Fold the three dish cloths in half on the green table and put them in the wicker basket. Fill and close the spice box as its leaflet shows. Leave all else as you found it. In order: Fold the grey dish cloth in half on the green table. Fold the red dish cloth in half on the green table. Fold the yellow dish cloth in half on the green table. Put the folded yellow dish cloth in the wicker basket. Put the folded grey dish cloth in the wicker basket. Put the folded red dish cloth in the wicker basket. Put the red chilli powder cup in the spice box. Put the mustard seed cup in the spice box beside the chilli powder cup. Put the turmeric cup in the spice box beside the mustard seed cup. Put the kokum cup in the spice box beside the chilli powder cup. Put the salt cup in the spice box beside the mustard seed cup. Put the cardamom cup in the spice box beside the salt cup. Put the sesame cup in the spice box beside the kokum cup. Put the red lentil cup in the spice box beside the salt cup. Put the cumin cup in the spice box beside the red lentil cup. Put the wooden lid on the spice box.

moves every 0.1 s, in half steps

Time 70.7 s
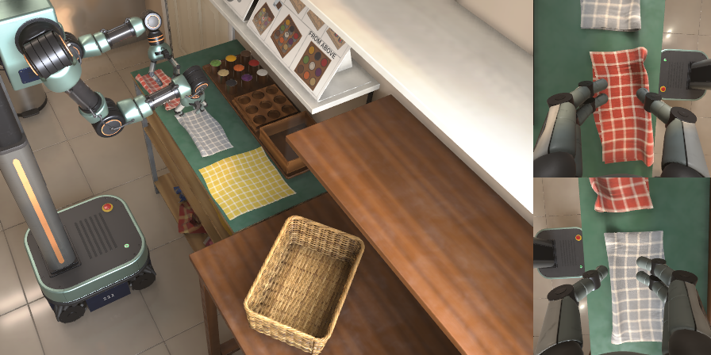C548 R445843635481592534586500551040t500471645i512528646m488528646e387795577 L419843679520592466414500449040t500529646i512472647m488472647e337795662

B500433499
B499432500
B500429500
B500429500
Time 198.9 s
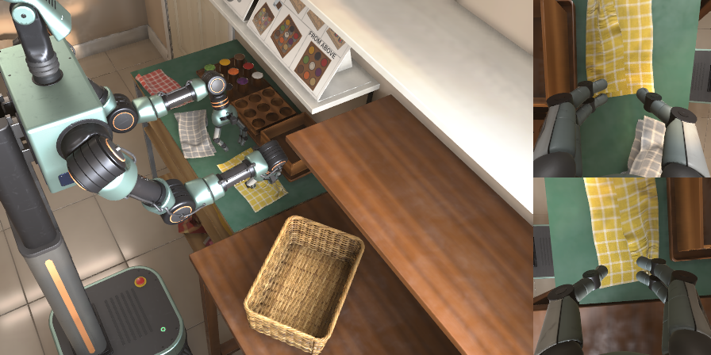C548 R510840554488592536586491551040t500471646i512528647m488528647e450788490 L485841596527592472415509449040t500529645i512472646m488472647e399789576

R494498497500500500500
hold
L498498500
L498498498
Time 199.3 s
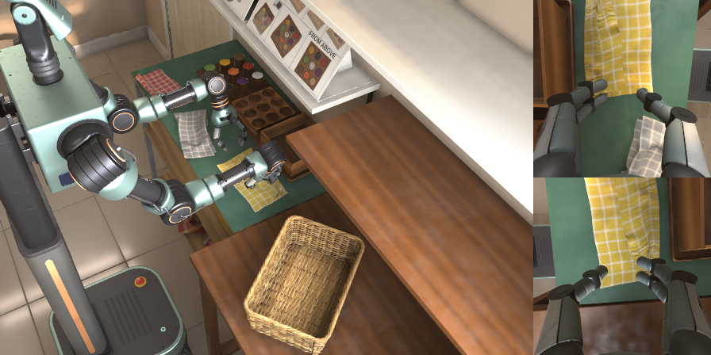C548 R510841554488592536586491551040t500471646i512528647m488528647e449789489 L485841596526592472414509449040t500529645i512472646m488472647e399789575

R500502504500500502500 L499502492498500502500
R503506508497500506500 L500508484496500504500
R507510513497500508500 L502510480493500505500
R508514515499500510500 L504514478493500507500
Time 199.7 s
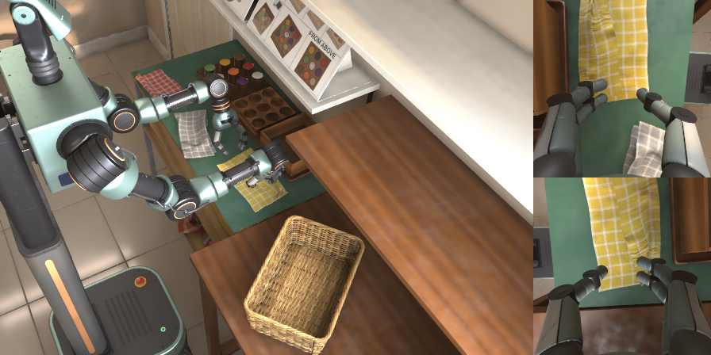C548 R511843556483592535586496551040t500471646i512528647m488528647e453786491 L485843592523592469414504449040t500529645i512472646m488472647e400788575

R508518515499500510500 L504516478493500507500
R507518513497500512500 L502520480491500507500
R505520513497500512500 L502520482491500509500
R505522511497500512500 L502522486491500509500
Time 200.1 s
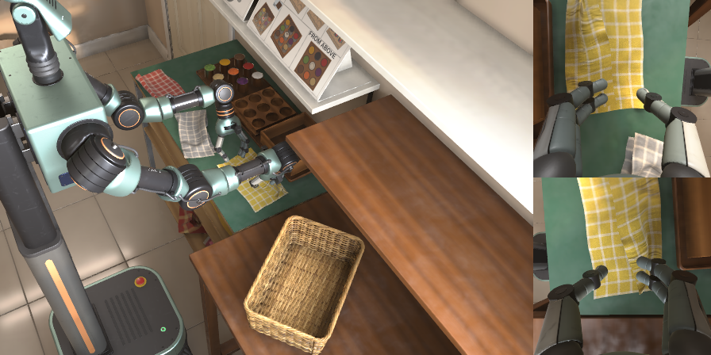C548 R512848559475591533586505551040t500471646i512528647m488528647e461779495 L486847588517591463414495449040t500529645i512472646m488472647e404786576

R503522506497500510500 L503522490491500507500
R500522502497500508500 L499524494493500507500
R498522500 L496522498496500504500
R496518498500500502500 L496520500
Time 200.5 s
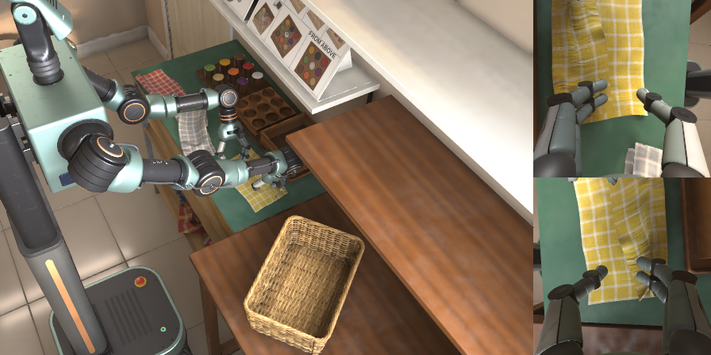C548 R513853560470590532585510551040t500471646i512528647m488528647e470769499 L486853587513590458415489449040t500529645i512472646m488472647e407782579

R494512495 L496518500
R494506495e525458513 L498514500
R494502495e513472507 L498508500
hold
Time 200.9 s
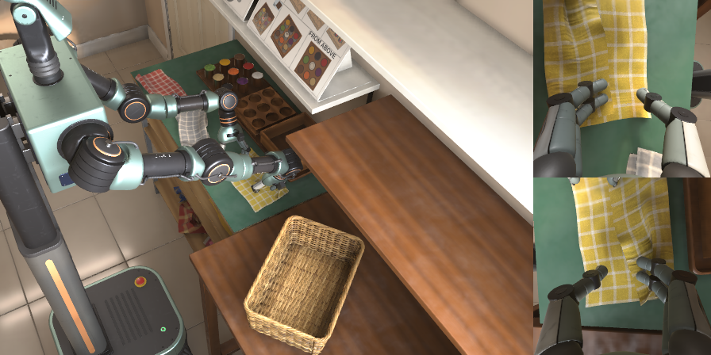C548 R513855560470590532585510551040t500471646i512528647m488528647e475761501 L486856587513590459414489449040t500529645i512472646m488472646e408782580

hold
hold
hold
R490498495e479536490 L494498497
R485496492e458568477 L490498495
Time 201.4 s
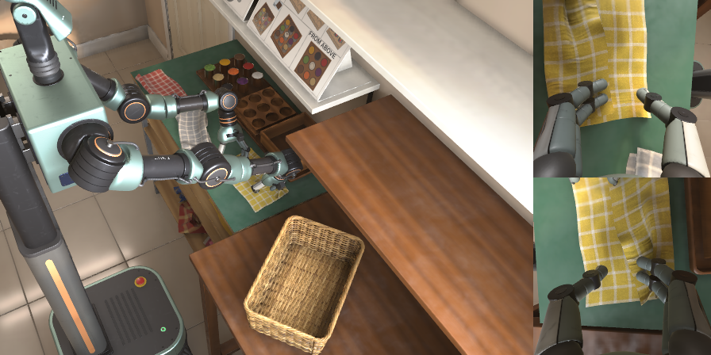C548 R512856560470590531585511551040t500471646i512528647m488528647e473763501 L486856587514590459414490449040t500529645i512472646m488472646e408782580

R481496488e458562477 L489498493
R483494490e473536485 L487498493
R487496493e483520492 L489498495
R487496493e485516492 L489498495
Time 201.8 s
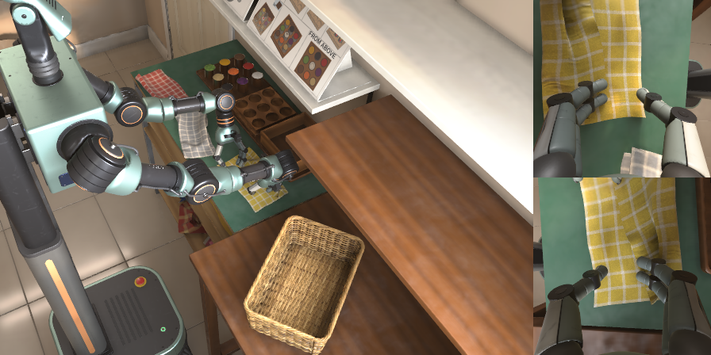C548 R510855558470590531585510551040t500471646i512528647m488528647e466775497 L484856586514590459415490449040t500529645i512472646m488471647e405784578

R487496493 L489498495
R487496493 L490498495
R487498493 L490498495
R489496493 L490498495m500501500
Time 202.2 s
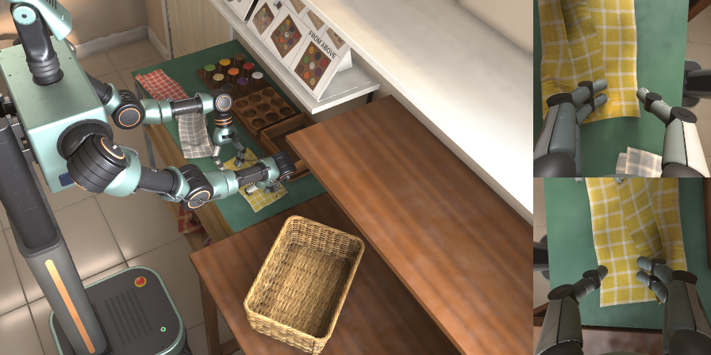C548 R507855556470590531585510551040t500471646i512528647m488528647e462779495 L482856585513590459414490449040t500529645i512472646m488471647e404786577

R489498493 L490500495
R489498495 L490498495
R489498495 L490498497
R490496495 L492498497
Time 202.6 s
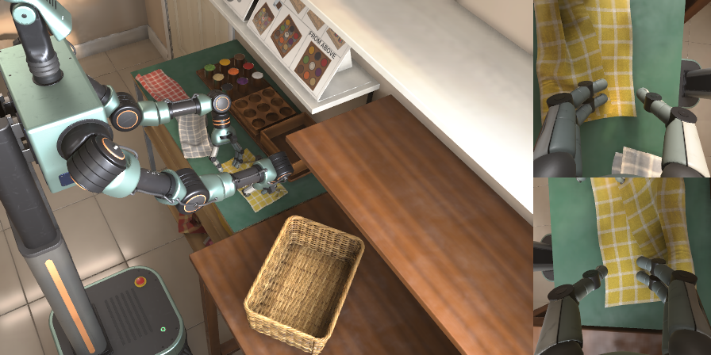C548 R505855555470590531585510551040t500471646i512528647m488528647e459781493 L481856584513590459414490449040t500529645i512472646m488472647e402787575

R490498495 L492498497m500501500
R490498495 L492498495
R492498495 L492498495
R492498495
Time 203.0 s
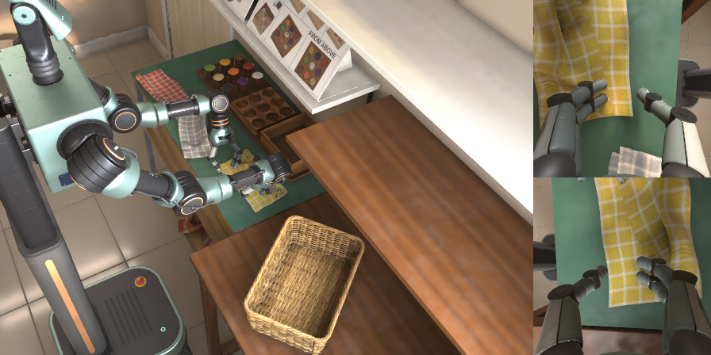C548 R504855555470590531585510551040t500471646i512528647m488528647e457783492 L480856584513590459414490449040t500529645i512472646m488472647e401788575

Lm500501500
R498496498
R498488500 L498490500
R498478500 L496480500m500501500
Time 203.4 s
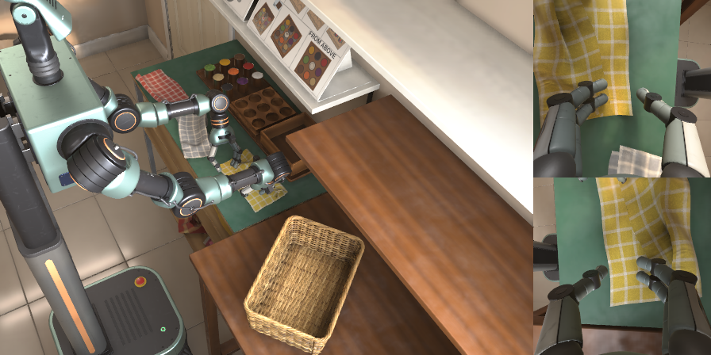C548 R504854554470590531585510551040t500471646i512528647m488528647e457784492 L480855584513590459415489449040t500529645i512472646m488472647e400788574

R496472498 L496472498
R498472498500502498500 L498470498502500498500
R500472500501502494500 L502470502504500496500m500499500
R504472500503500492500 L503472506505500494500
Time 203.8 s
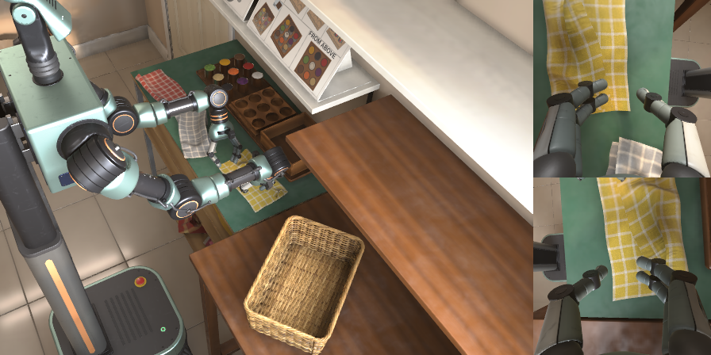C548 R504848554473591532586508550040t500471646i512528647m488528647e454785492 L480849584515591461414492449040t500529645i512472646m488472647e399789573

R508470501503498492500 L507472511505500492500
R514472502503500492500 L508474517507500493500
R518476502503500490500 L512476523507500495500
R522478502503500490500 L517476528507500493500
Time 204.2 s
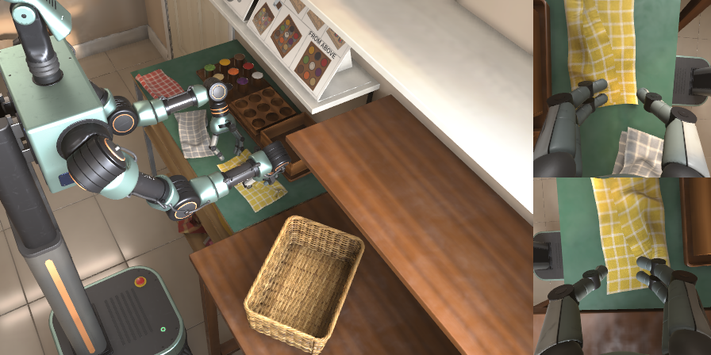C548 R508843555479592534586501551040t500471646i512528647m488528647e453786491 L482844589520591465414498449040t500529645i512472646m488472647e399789573

R522482502503500492500 L519480528507500493500
R524484505503500492500 L517484530507500495500
R522488504503500492500 L515488528504500496500
R518490502 L513490524502500496500
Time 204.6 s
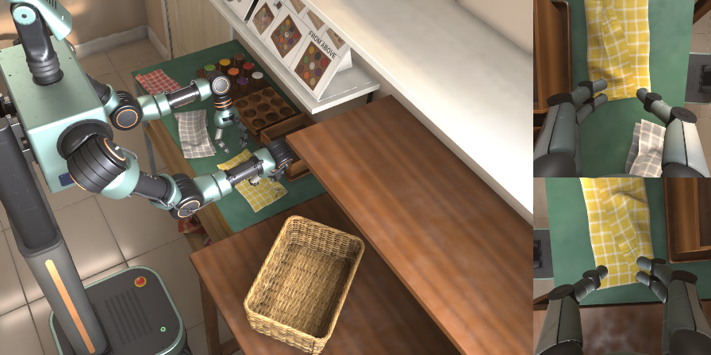C548 R513840556484592536586496551040t500471646i512528647m488528647e455785491 L487841595523592468414504449040t500529645i512472646m488472647e401787577

R510494501500500498500 L508494515502500496500
R502496500
hold
hold
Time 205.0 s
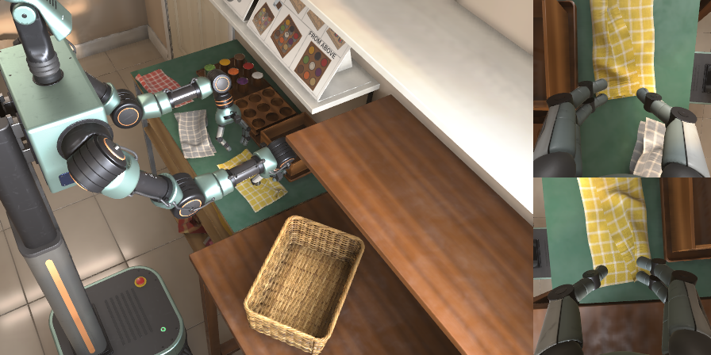C548 R514840556484592536586495551040t500471646i512528647m488528647e456784492 L487841596524592469414505449040t500529645i512472646m488472647e402786578

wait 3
R498498500
hold
hold
R494500503 L493500489498500500500
R489504507502500500500 L488502481
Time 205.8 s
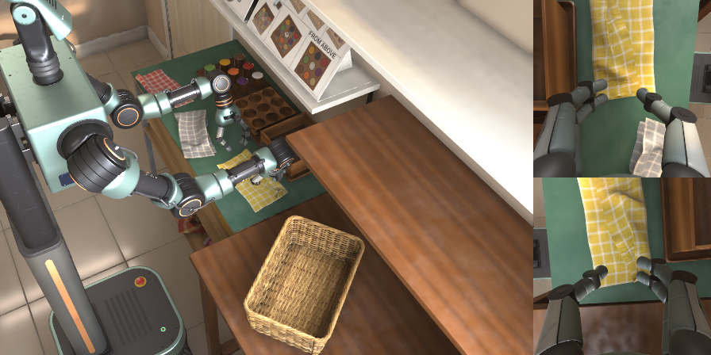C548 R514840557484592536586495551040t500471646i512528647m488528647e456784492 L487841596524592468414505449040t500529645i512472646m488472647e402787578

R487508509502500502500 L485506476496500500500
R487510509502500504500 L483510472494500499500
R487512509504500504500 L483512470494502499500
R489516509504500504500 L483514472494502499500
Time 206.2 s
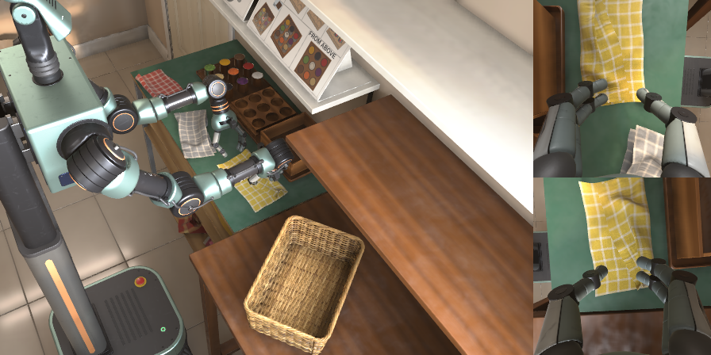C548 R512842559482591537586496551040t500471646i512528647m488528647e456784493 L484843591524591466414504449040t500529645i512472646m488472647e398789574

R489520509504500504500 L485516474494500499500
R489518509 L486518478494500499500
R489520507502500504500 L488520481494500499500
R492522503504500504500 L490522485494500499500
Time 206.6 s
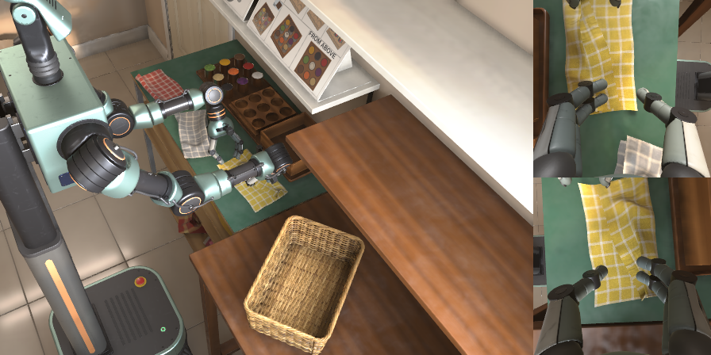C548 R509847561479590539586498551040t500471646i512528647m488528647e456783493 L481847585524589461414501449040t500529645i512472646m488472647e396791572

R496522502504500504500 L493522491494500499500
R496524500 L494522495496500500500
R498522500 L496522498498500500500
R498520498 L498522498
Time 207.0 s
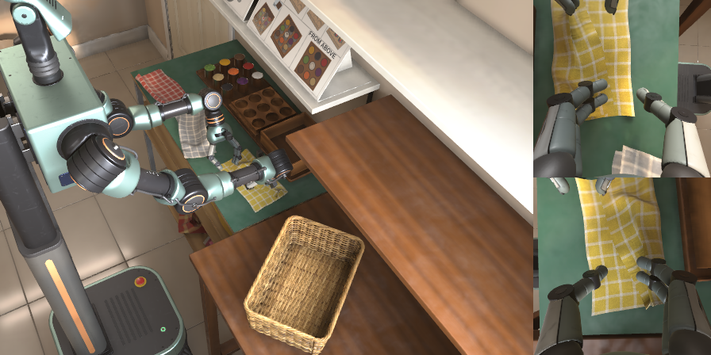C548 R509852561477588540586500551040t500471646i512528647m488528647e458782494 L480852584525588458414500449040t500529645i512472646m488472647e395791573

R498520498 L498520500
R498516498 L500516500
R498508500
R498500500
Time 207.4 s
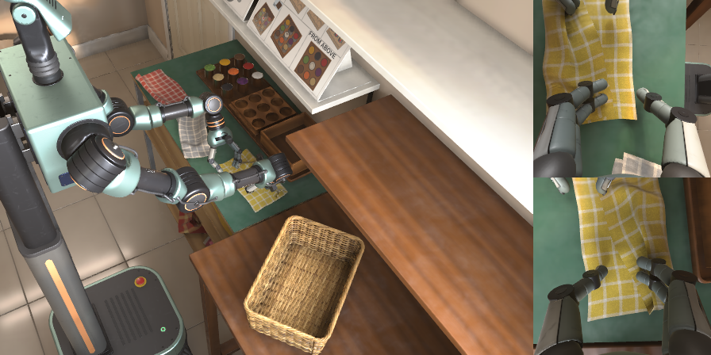C548 R509857561477589540586499551040t500471646i512528647m488528647e460780494 L481856584525587458414500449040t500529645i512472646m488472647e396791573

R494496497 L496498498
R490498495 L494498497
R489498495 L492498497
R489498495 L492498497
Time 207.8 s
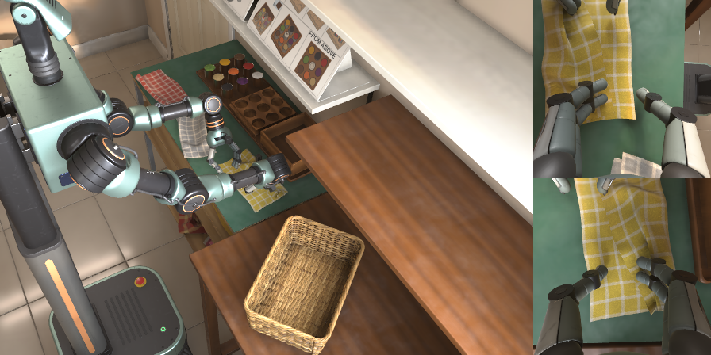C548 R508856561477589540586499551040t500471646i512528647m488528646e458782493 L480856584525587458414500449040t500529645i512472646m488472647e395791573

R487498493 L492498497
R487498493 L492498497
R487498491 L492498497
R487498491 L492498495
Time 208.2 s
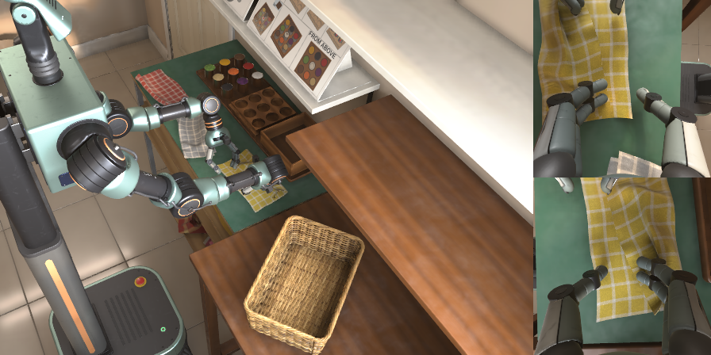C548 R505856560477589540586499551040t500471646i512528647m488528647e455785492 L479856583525587458414500449040t500529645i512472646m488472647e394792572

R485498490 L492498495
R485498492 L492498495
R485498492 L490498497
R483498492 L490498497
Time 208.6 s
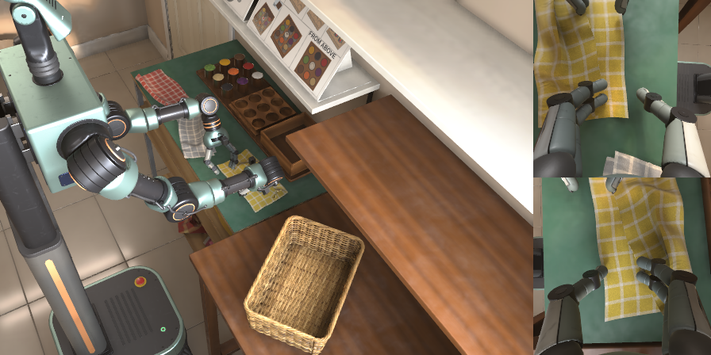C548 R502857558477589540586499551040t500471646i512528647m488528647e451787490 L477856583525588458414500449040t500529645i512472646m488472647e392793571

R483498490 L490498497
R483498490 L490498495
R485498492 L490498495
R485498492 L492498495
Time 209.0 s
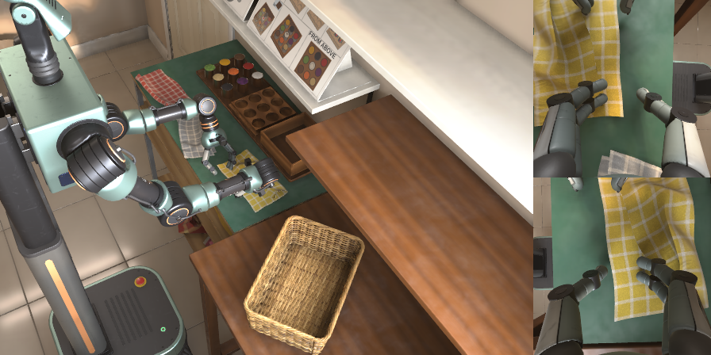C548 R499857556477589540586499551040t500471646i512528647m488528647e447790489 L475856582525588458414500449040t500529645i512472646m488472647e391794570

R485498492 L492498497
R485498492 L492498497
R485498492 L490498497
R485498490 L490498497
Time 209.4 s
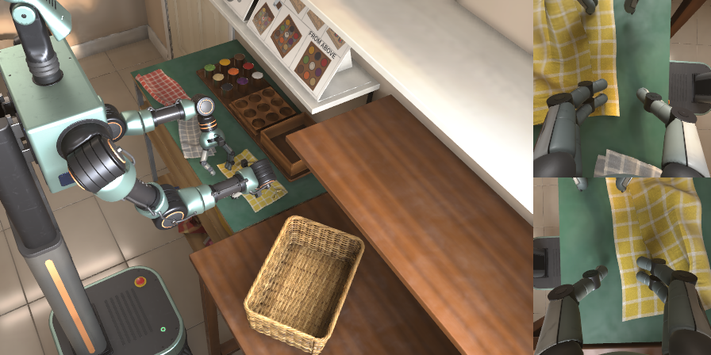C548 R496857555477589540586499551040t500471646i512528647m488528647e444792487 L474856581525587458414500449040t500529645i512472646m488472647e389794570

R487498493 L492498497
R487498493 L494498497
R489498493 L494498497
R489498493 L492498495
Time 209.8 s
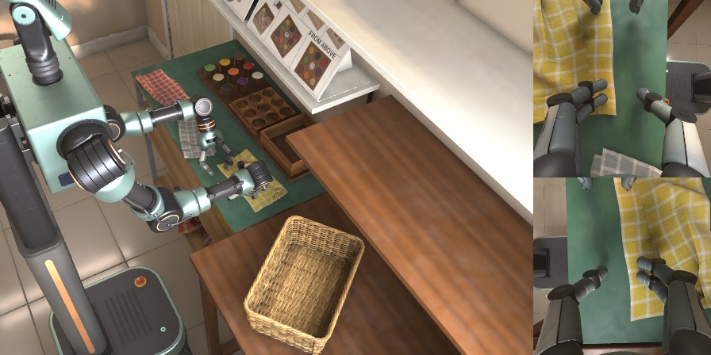C548 R494857553477589540586499551040t500471646i512528647m488528647e441793486 L473856581525588458414500449040t500529645i512472646m488472647e388795569

R490498495
R490498495 L494498497
hold
R498496500
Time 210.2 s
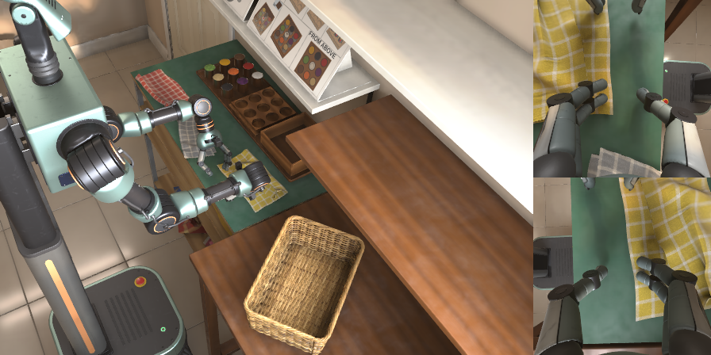C548 R492857552477589540586499551040t500471646i512528647m488528647e440794485 L472856580525588458414500449040t500529645i512472646m488472647e387795568

R500488500 L498488500
R498478500 L498476500
R498470498 L500470498
R498466498 L500468500502500500500
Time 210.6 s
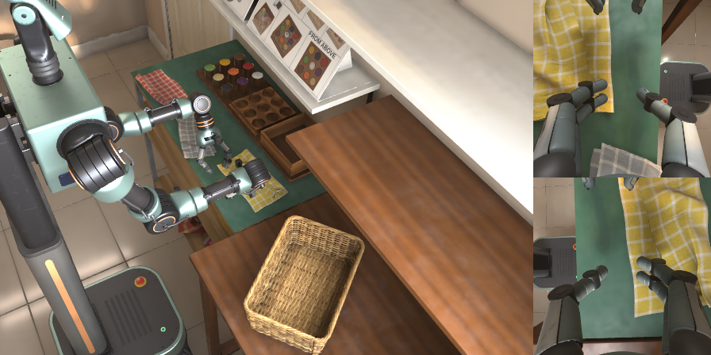C548 R492853552477589540586499551040t500471646i512528647m488528647e439794485 L472853581525588458414500449040t500529645i512472646m488472647e387795568

R504466498498500498500 L502466504504500500500
R510466497498500496500 L505466511506500499500
R517468496499500494500 L510468519508500499500
R523472492499500494500 L513470524508500501500
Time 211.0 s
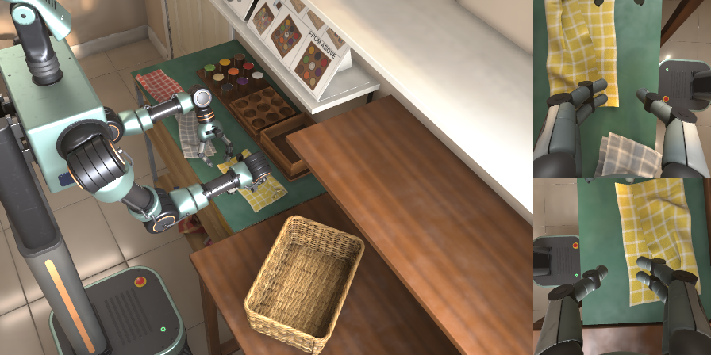C548 R495846552479590540586497551040t500471646i512528647m488528647e439794486 L473846583525589462414502449040t500529645i512472646m488472647e388795568

R529474493497500494500 L517472528506500501500
R531478493 L517478530506500501500
R529482493498500496500 L515482530506500499500
R523486494 L511488525
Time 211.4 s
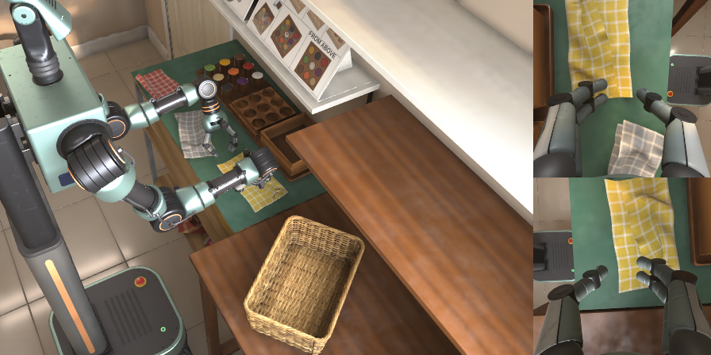C548 R501841550483591538586495551040t500471646i512528647m488528647e444792486 L477841590525591466414505449040t500529645i512472646m488472647e392793572

R511492495 L507492513502500500500
R502496498500500498500
L498498498
hold
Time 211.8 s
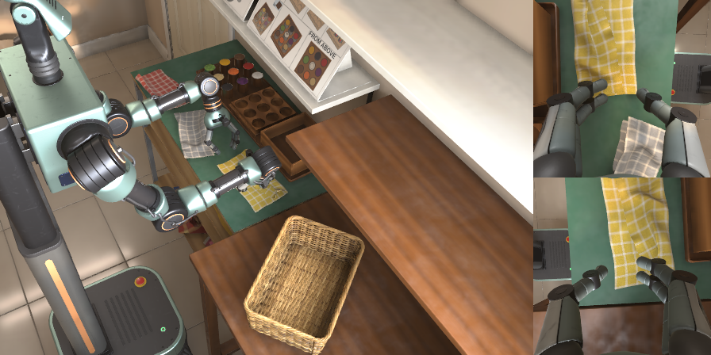C548 R503841550484591538586494551040t500471646i512528647m488528647e445792486 L478840591525591467414505449040t500529645i512472646m488472647e394792573

L498500498
R501502508500500502500 L501504494
R506506519 L503506488498500500500
R509510525502500502500 L504510482496500500500
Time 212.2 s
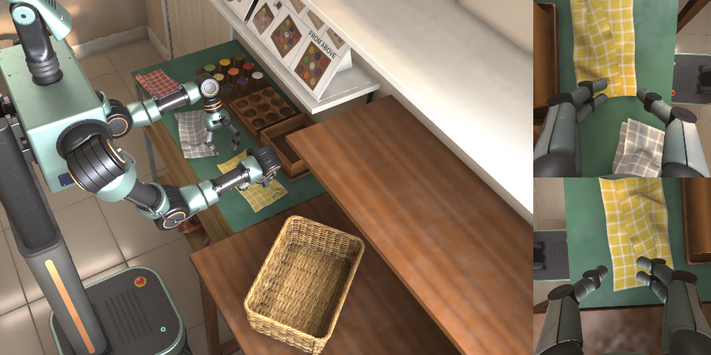C548 R504841552483591538586495551040t500471646i512528647m488528647e446791487 L479841590525591467414505449040t500529645i512472646m488472647e394792572

R507514527502500504500 L506514481494500499500
R507516527502500504500 L504518480494500499500
R507518527502500504500 L504518482494500499500
R505522525504500504500 L504522484494500499500
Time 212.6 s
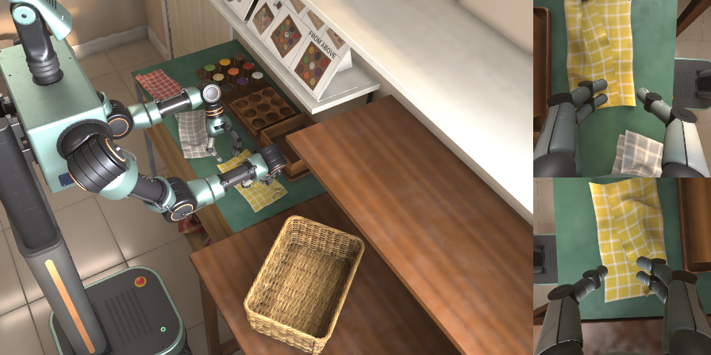C548 R506845558480590539586497551040t500471646i512528647m488528647e451787491 L480845586525589463414502449040t500529645i512472646m488472647e395792572

R506524519504500504500 L505524489494500499500
R505526513502500504500 L501526492494500499500
R501524508502500502500 L500524496494500499500
R500524502502500502500 L498524498
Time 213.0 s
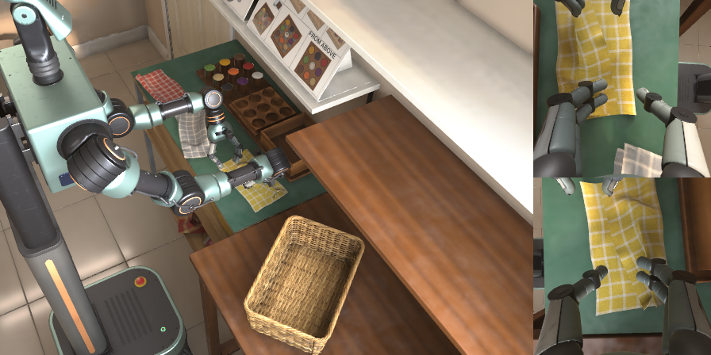C548 R507851561477589540586500551040t500471646i512528647m488528647e456783493 L481851584525588459414500449040t500529645i512472646m488472647e395791573

R498524498 L498524498
R498522498 L498524498
R498518498 L498518498
hold
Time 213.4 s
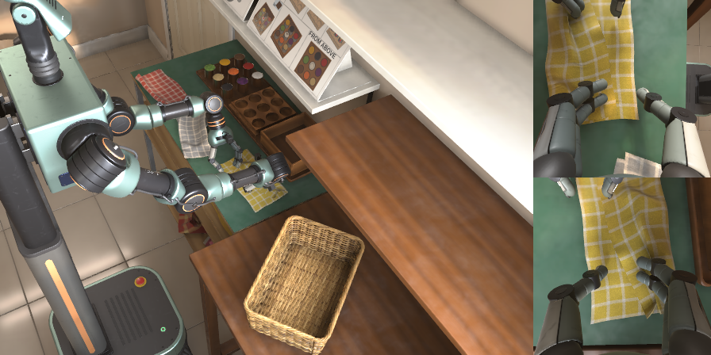C548 R507856562476588541586500551040t500471646i512528647m488528647e458781494 L481856584525587458414500449040t500529645i512472646m488472647e396791574

L498502500
R494500497 L496502498
R492500495 L494500497
R489500495 L492500497
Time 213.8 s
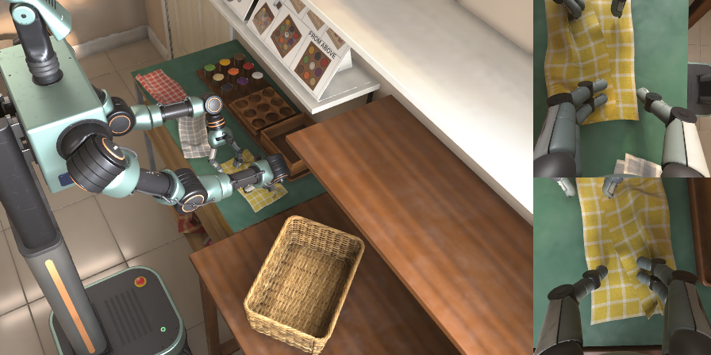C548 R507857562476588541586499551040t500471646i512528647m488529646e458782494 L481857584525587458414501449040t500529645i512472646m488472646e396791574

R487500494 L490500497m500501500
R485500492 L490500495
R483500492m500498500 L490500495
R483500492m500497500 L489500495m500503500
